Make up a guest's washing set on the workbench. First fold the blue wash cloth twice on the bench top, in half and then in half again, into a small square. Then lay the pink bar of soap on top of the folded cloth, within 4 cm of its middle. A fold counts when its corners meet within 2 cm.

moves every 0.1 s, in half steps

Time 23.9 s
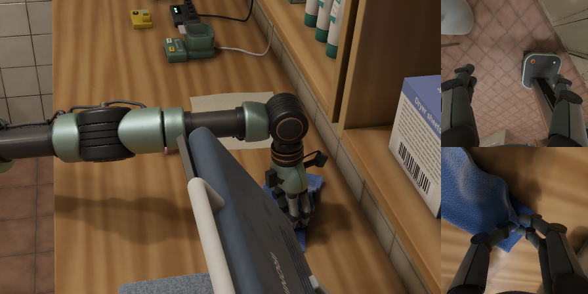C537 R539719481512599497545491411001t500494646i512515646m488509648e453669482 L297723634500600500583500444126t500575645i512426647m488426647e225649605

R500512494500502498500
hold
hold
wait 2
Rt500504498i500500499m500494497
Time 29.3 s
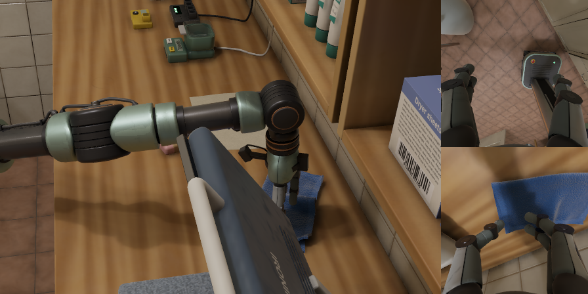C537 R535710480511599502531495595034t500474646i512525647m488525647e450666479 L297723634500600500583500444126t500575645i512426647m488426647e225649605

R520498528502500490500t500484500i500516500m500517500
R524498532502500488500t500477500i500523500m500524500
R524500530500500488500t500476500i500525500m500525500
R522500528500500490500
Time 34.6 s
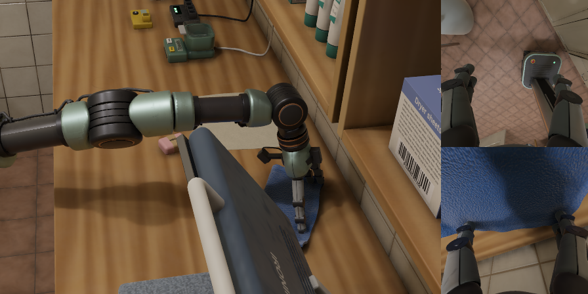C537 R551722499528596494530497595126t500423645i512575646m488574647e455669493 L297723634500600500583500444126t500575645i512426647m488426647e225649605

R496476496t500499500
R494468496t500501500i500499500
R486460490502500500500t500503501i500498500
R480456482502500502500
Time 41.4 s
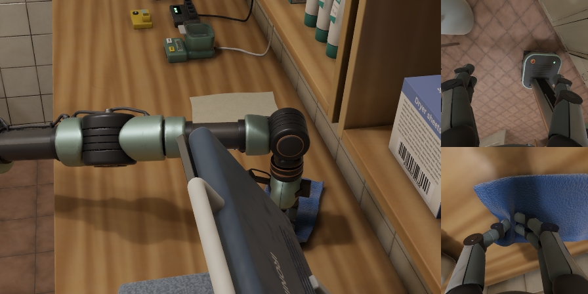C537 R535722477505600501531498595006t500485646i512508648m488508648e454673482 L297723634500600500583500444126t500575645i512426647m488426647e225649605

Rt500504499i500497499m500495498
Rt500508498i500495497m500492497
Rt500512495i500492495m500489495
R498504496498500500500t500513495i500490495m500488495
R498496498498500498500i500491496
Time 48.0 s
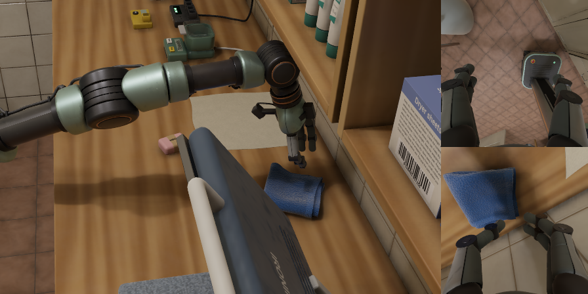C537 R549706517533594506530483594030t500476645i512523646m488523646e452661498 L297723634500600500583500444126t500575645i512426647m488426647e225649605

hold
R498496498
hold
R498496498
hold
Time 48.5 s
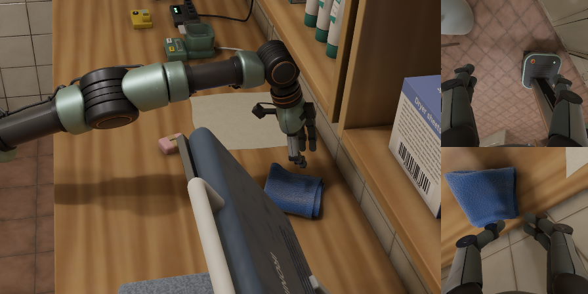C537 R549705517533594506531483594030t500476645i512523646m488523646e452661498 L297723634500600500583500444126t500575645i512426647m488426647e225649605

hold
hold
R480512506492502510500t500495500i500505500m500505500
R462526512486504522500
R460530516484502524500
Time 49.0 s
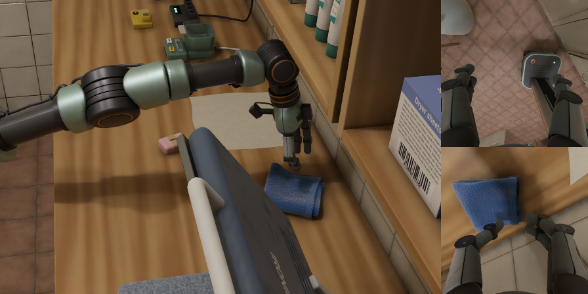C537 R545708518525597501533490594037t500472645i512526646m488526647e453662502 L297723633500600500583500444126t500575645i512426647m488426647e225649605

R468528514488502520500
R478526506492502512500
R488522500496500506500
R494518498
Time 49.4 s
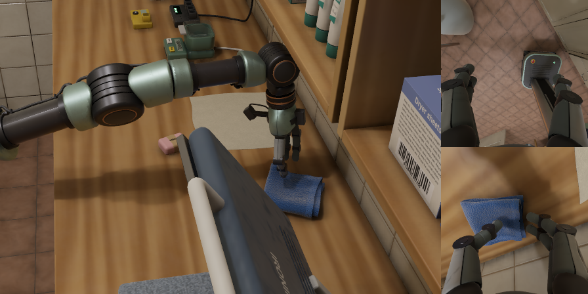C537 R540714520516599494534500594040t500471645i512528646m488528647e454664506 L297723634500600500583500444126t500575645i512426647m488426647e225649605

R498516498
R498514500
R498512500
hold
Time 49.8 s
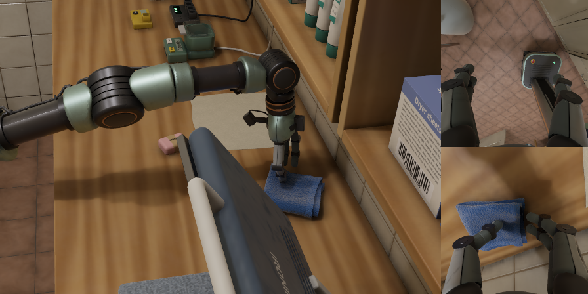C537 R540718520515599494534500594040t500471645i512528646m488528647e454665505 L297723634500600500583500444126t500575645i512426647m488426647e225649605

hold
hold
Rt500505500i500495500m500495500
hold
Rt500505500m500495500
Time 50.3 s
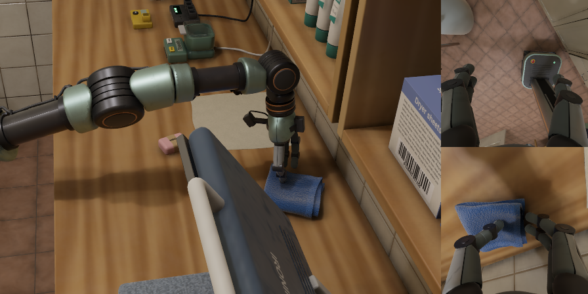C537 R541718520515599494534500594036t500473645i512526646m488526647e454665505 L297723634500600500583500444126t500575645i512426647m488426647e225649605

Rt500505500i500495500m500495500
Rt500505500i500495500m500495500
Rt500505500m500495500
Rt500505500i500495500m500495500
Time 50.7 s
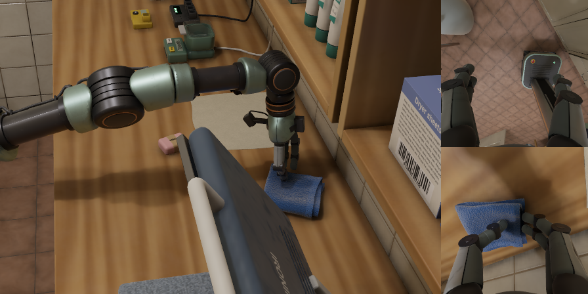C537 R541718520515599494534500594023t500480645i512520646m488519647e454665505 L297723634500600500583500444126t500575645i512426647m488426647e225649605

Rt500505500i500495500m500495500
Rt500505500m500495500
Rt500505500i500495500m500495500
Rt500505500i500495500m500495500
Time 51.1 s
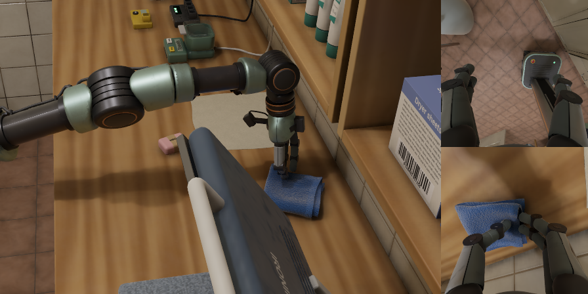C537 R541718520515599494534500594013t500485645i512515646m488514647e454665505 L297723634500600500583500444126t500575645i512426647m488426647e225649605

Rt500505500i500495500m500495500
Rt500505500i500495500m500495500
Rt500505500i500495500m500495500
Rt500505500i500495500m500495500
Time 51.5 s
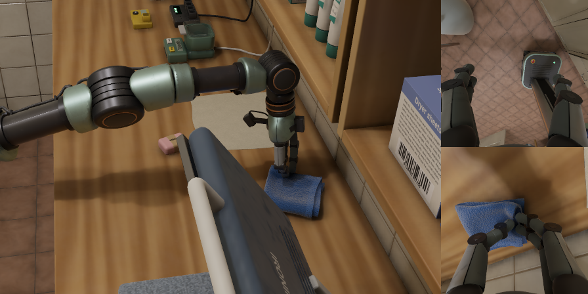C537 R541718520515599494534500594000t500492645i512509647m488508647e454665505 L297723634500600500583500444126t500575645i512426647m488426647e225649605

Rt500505500i500495500m500495500
R496494498t500505500i500495500m500495500
R496486498t500504500i500495500m500495500
R496480494506500500500t500501499i500498499m500498499
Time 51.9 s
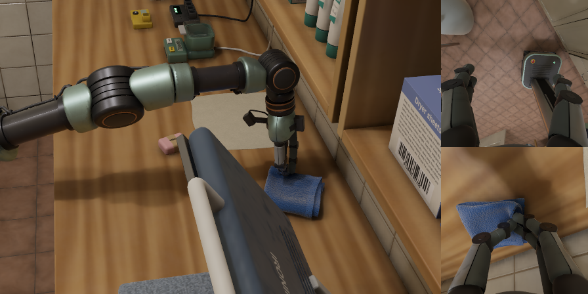C537 R540717520515599494534500594000t500496646i512505647m488505648e454664505 L297723634500600500583500444126t500575645i512426647m488426647e225649605

R494476488514500502500t500506497i500495498m500494497
R492476480518500504500t500511495i500492497m500491496
R490476476514500502500t500513494i500491496m500489495
R490476476504500502500i500491496
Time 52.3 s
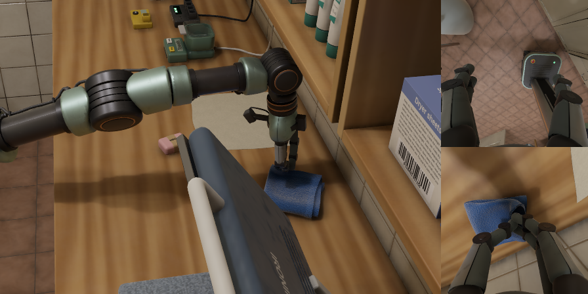C537 R540713517514599504534492594000t500497645i512503647m488503647e453664500 L297723634500600500583500444126t500575645i512426647m488426647e225649605

R488476474494500502500
R488480478488500502500
R490484482488500502500
R494490488490500500500
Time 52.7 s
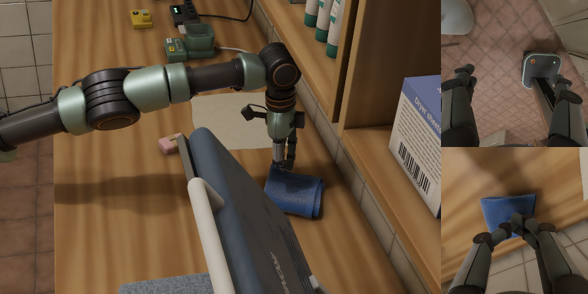C537 R538709512512599500534496594000t500497645i512503647m488503647e453662499 L297723634500600500583500444126t500575645i512426647m488426647e225649605

R496496494t500497500i500501500m500501500
hold
Rt500498500
Rt500501499
Ri500499499m500499499
hold
R496498502t500502499
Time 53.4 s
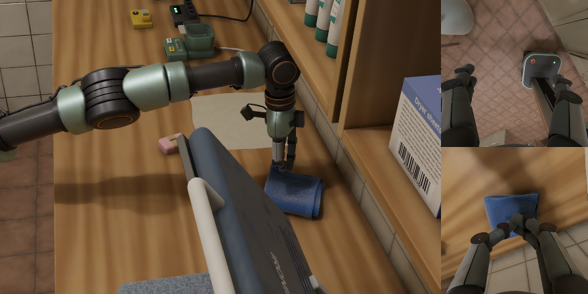C537 R537708511512599496534499594000t500495645i512504646m488504647e453662499 L297723634500600500583500444126t500575645i512426647m488426647e225649605

Ri500498499m500498499
hold
Rt500502499
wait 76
R498498506506500500500i500499500
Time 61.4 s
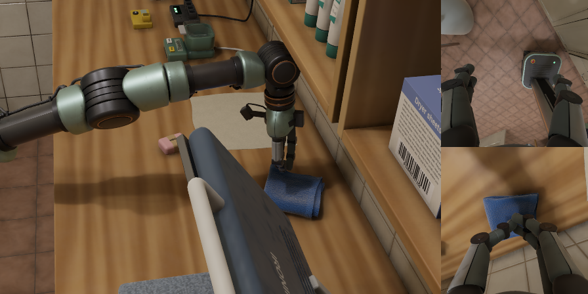C537 R537708512512599497534499594000t500495645i512504646m488504647e452662499 L297723634500600500583500444126t500575645i512426647m488426647e225649605

R498498516510500500500t500494501i500507501m500506501
R500500518510500498500t500481501i500517501m500516501
R500500518508500498500t500477501i500521500m500521500
R498500516t500479500i500519500m500518500
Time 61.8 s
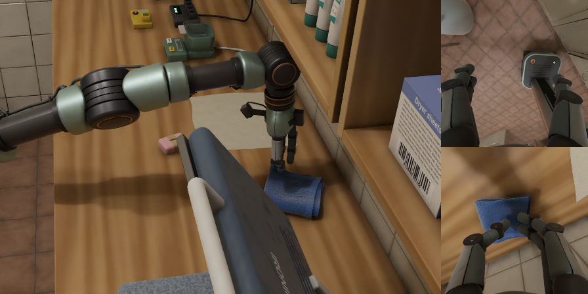C537 R538709515513599503534493594019t500480646i512517647m488516647e453662499 L297723634500600500583500444126t500575645i512426647m488426647e225649605

R498500516504500500500i500514499m500515499
R498502514i500509500
R498504512
R496504510502498498500i500502500
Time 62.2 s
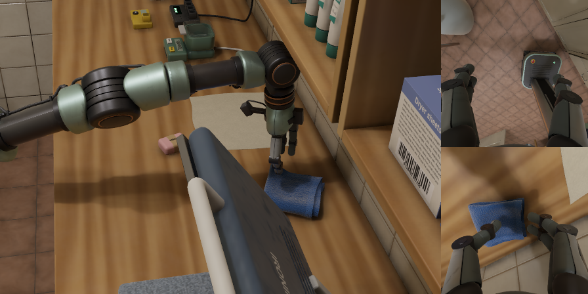C537 R538710519513599505534491594045t500468646i512530647m488530646e453662500 L297723634500600500583500444126t500575645i512426647m488426647e225649605

R496502508500500498500
R496502504492500498500
R496504506482502498500
R496506508472502498500
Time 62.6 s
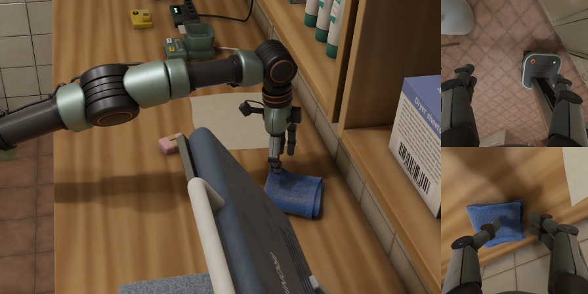C537 R537711520514599499534496594046t500468646i512531647m488531646e452661501 L297723633500600500583500444126t500575645i512426647m488426647e225649605

R496510508466502498500
R498510506464502498500
R498510504468502498500
R496512502480502498500
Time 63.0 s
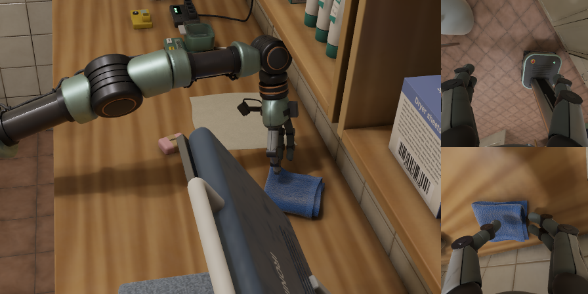C537 R537713521515596477535516592046t500468646i512531647m488531646e453662511 L297723634500600500583500444126t500575645i512426647m488426647e225649605

R496512500
R498512498
R498516498500500500500
R498518498
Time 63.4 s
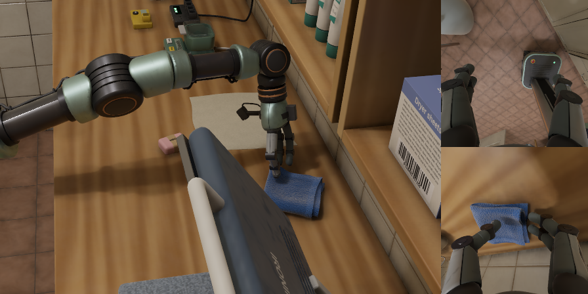C537 R537717521516595471536521591046t500468646i512531647m488531646e453663512 L297723634500600500583500444126t500575645i512426647m488426647e225649605

R498516498
R498508498
R496502498
hold
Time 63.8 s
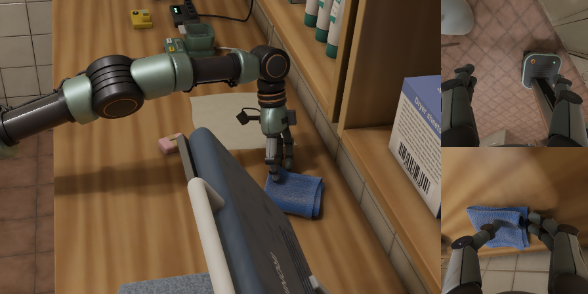C537 R537719521515595471536522591046t500468646i512531647m488531646e453663511 L297723634500600500583500444126t500575645i512426647m488426647e225649605

hold
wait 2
R498492500
R498486500
R498488500
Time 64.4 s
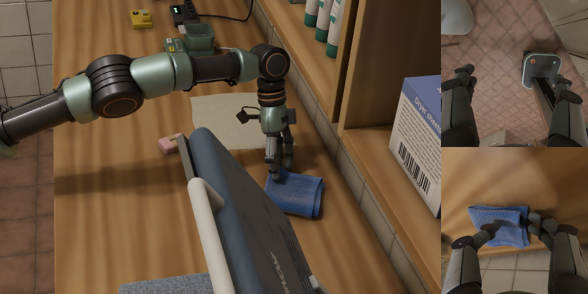C537 R537718521515595471536522591046t500468646i512531647m488531646e453663511 L297723634500600500583500444126t500575645i512426647m488426647e225649605

R498494498
hold
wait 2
Rt500505500i500496500m500496500
Ri500495500
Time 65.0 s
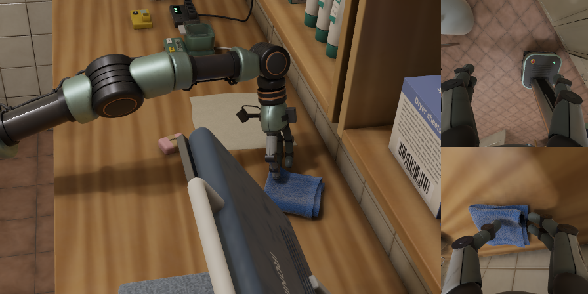C537 R537718521515595471536522591042t500470646i512529647m488529646e453663512 L297723634500600500583500444126t500575645i512426647m488426647e225649605

Rt500505500i500495500m500496500
Rt500505500i500495500m500496500
Rt500505500i500495500m500496500
Rt500505500i500495500m500496500
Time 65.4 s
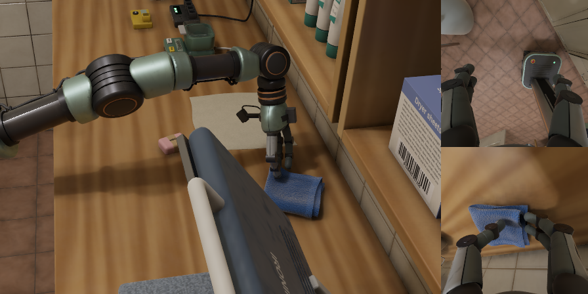C537 R537718521515595471536522591030t500476646i512523647m488525646e453663512 L297723634500600500583500444126t500575645i512426647m488426647e225649605

Rt500505500i500495500m500496500
Rt500505500i500495500m500496500
Rt500505500i500495500m500496500
Rt500505500i500495500m500496500
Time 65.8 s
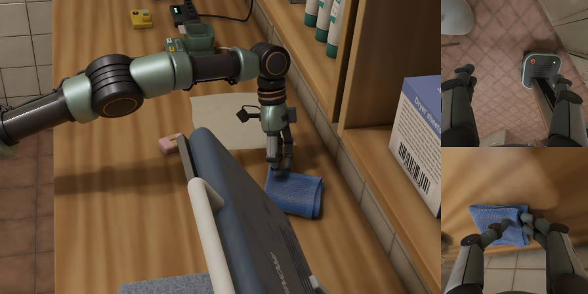C537 R537718521515595471536522591019t500482646i512518647m488520646e453663512 L297723634500600500583500444126t500575645i512426647m488426647e225649605

Rt500505500i500495500m500496500
Rt500505500i500495500m500496500
Rt500505500i500495500m500496500
Rt500505500i500495500m500496500
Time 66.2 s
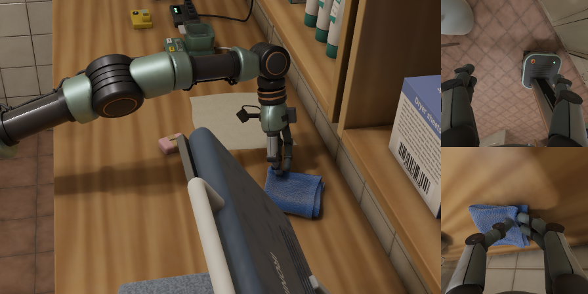C537 R537718521515595471536522591010t500488646i512513647m488516646e453663512 L297723634500600500583500444126t500575645i512426647m488426647e225649605

Rt500505500i500495500m500496500
Rt500505500i500495500m500496500
Rt500505500i500495500m500496500
Rt500505500i500494500m500496501
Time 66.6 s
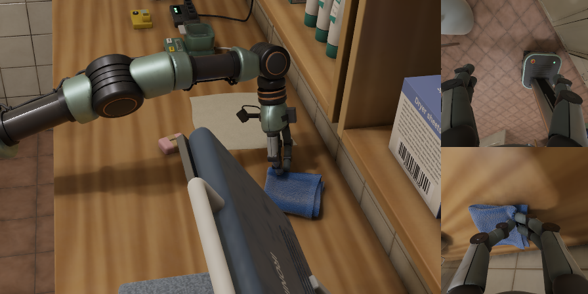C537 R537718521515595471536522591000t500493646i512508647m488511646e453663512 L297723634500600500583500444126t500575645i512426647m488426647e225649605

Rt500506499i500494499m500496500
Rt500505499i500492499m500495500
Rt500503499i500496499m500494500
Rm500495500
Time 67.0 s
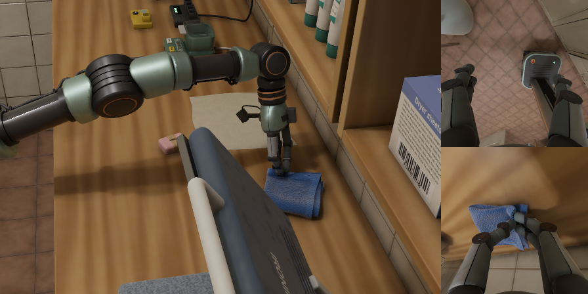C537 R537718521515595471536522591000t500494647i512507649m488506647e453663512 L297723634500600500583500444126t500575645i512426647m488426647e225649605

Ri500497498m500494500
Rt500505498i500494498m500498499
Rt500509496i500490496m500496498
Rt500513494i500487495m500494496
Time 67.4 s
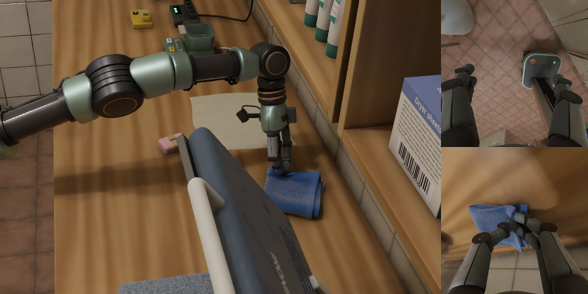C537 R537718521515595471536522591000t500495647i512507648m488503646e453663512 L297723634500600500583500444126t500575645i512426647m488426647e225649605

Rt500514493i500486494m500493496
R496492498
R496486496
R496480492
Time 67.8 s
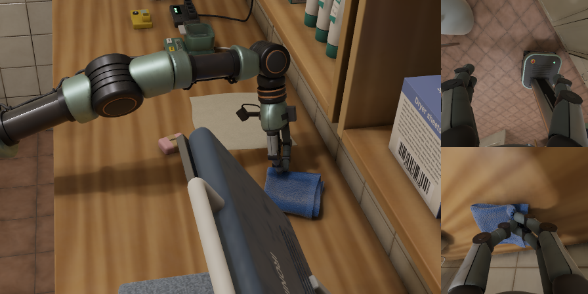C537 R537716521515595471536522591000t500496646i512507648m488501645e453662511 L297723634500600500583500444126t500575645i512426647m488426647e225649605

R494480490
hold
R496494496
hold
hold
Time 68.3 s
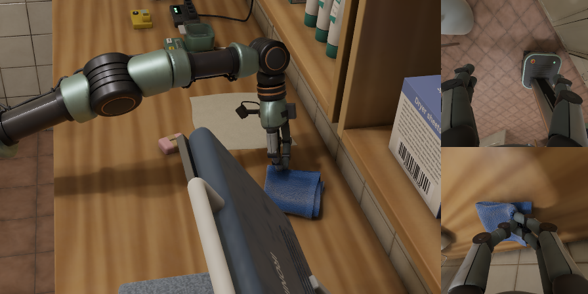C537 R537714520515595471536522591000t500496646i512507648m488501645e452661510 L297723634500600500583500444126t500575645i512426647m488426647e225649605

R500504504
R502510508
R502514510
R502514508
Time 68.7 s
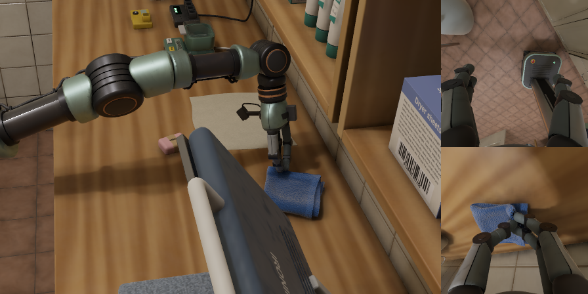C537 R537717521515595471536522591000t500496646i512507648m488501645e453663512 L297723634500600500583500444126t500575645i512426647m488426647e225649605

R500508504
hold
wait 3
Rt500510495i500489495m500497499
Rt500498497i500500497m500507500
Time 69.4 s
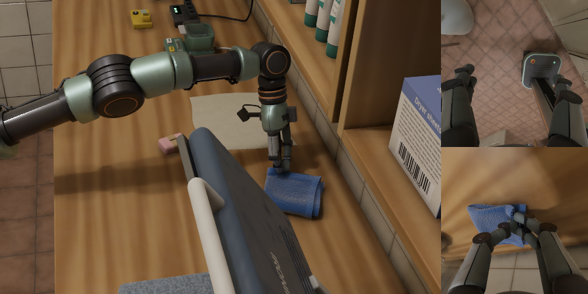C537 R538718522515595471536522591000t500496646i512507648m488502645e453664513 L297723634500600500583500444126t500575645i512426647m488426647e225649605

Rt500485499i500512498m500517501
Rt500486499i500516499m500514501
Rt500480501i500517500m500516502
Rt500489501i500509500m500510501
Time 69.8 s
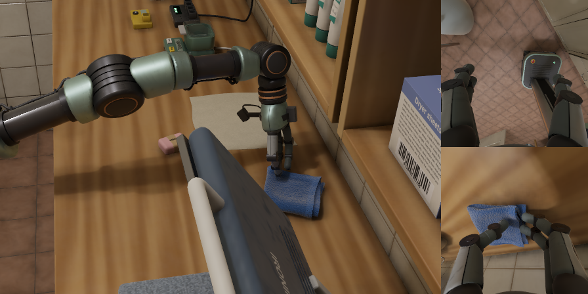C537 R538718522515595471536522591020t500481645i512520647m488516646e453664513 L297723634500600500583500444126t500575645i512426647m488426647e225649605

Rt500495500i500503500
hold
R498494500
R498488504
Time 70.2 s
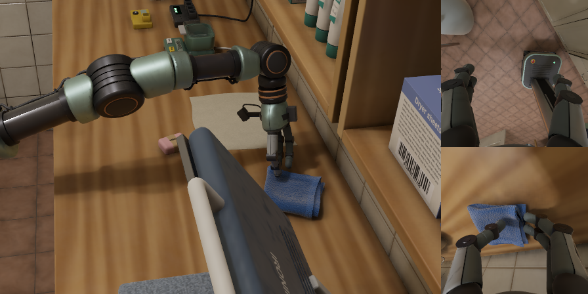C537 R538717522515595471536522591030t500476645i512523646m488523647e453664513 L297723634500600500583500444126t500575645i512426647m488426647e225649605

R498480504
R498470502
R498468498
R498474494502500500500
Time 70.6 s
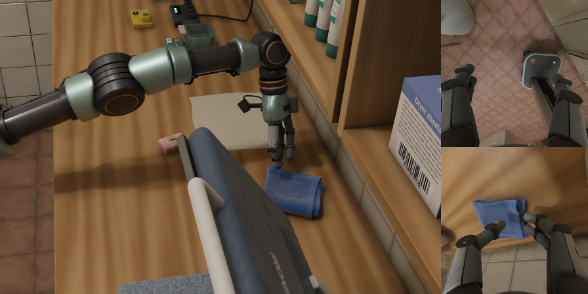C537 R538712522516595471536522591030t500476645i512523646m488523647e453664515 L297723634500600500583500444126t500575645i512426647m488426647e225649605

R500480484508500498500
R502484470518498498500
R504488456528496498500
R506490444536496496500
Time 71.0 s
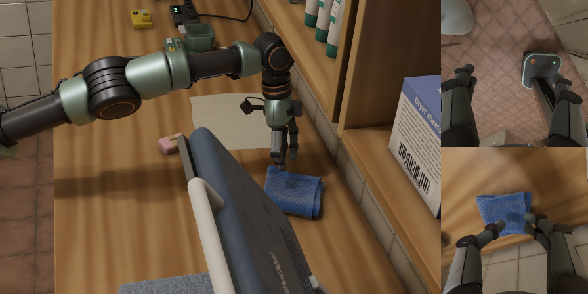C537 R539709516517598487534507594030t500476645i512523646m488523647e452661507 L297723634500600500583500444126t500575645i512426647m488426647e225649605

R508492438536498496500
R510496438530498498500
R510498440520498498500
R510500442
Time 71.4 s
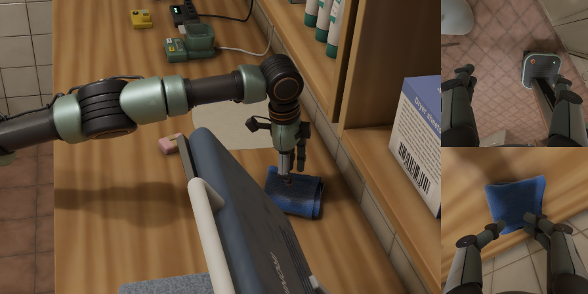C537 R542709503519598506533488594030t500476645i512523646m488523647e452663492 L297723634500600500583500444126t500575645i512426647m488426647e225649605

R508504442496500498500
R506510444488500498500
R504512450486502498500
R502510464486502498500
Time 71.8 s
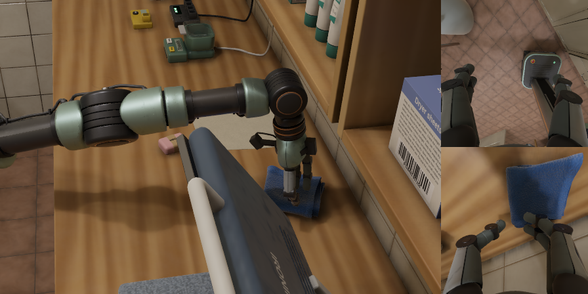C537 R543711492520598499534494594030t500476645i512523646m488523647e453666489 L297723634500600500583500444126t500575645i512426647m488426647e225649605

R502506478490502498500
hold
hold
R496496500
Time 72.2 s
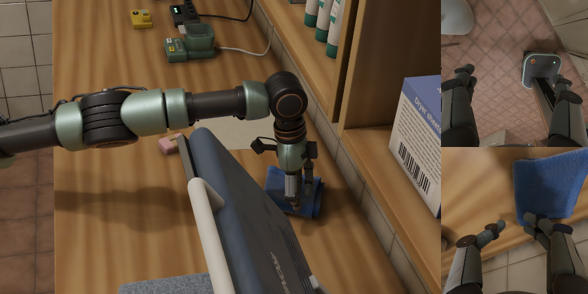C537 R544712490521598495534497594030t500476645i512523646m488523647e453666489 L297723634500600500583500444126t500575645i512426647m488426647e225649605

hold
hold
R506514496
R512528494
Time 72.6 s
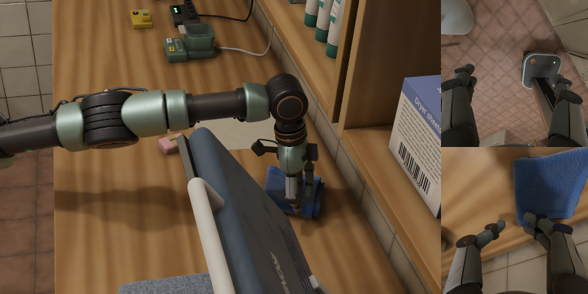C537 R544713490521598496534497594030t500476645i512523646m488523647e454667489 L297723634500600500583500444126t500575645i512426647m488426647e225649605

R510530494
R502522498
R498516498
R496510498
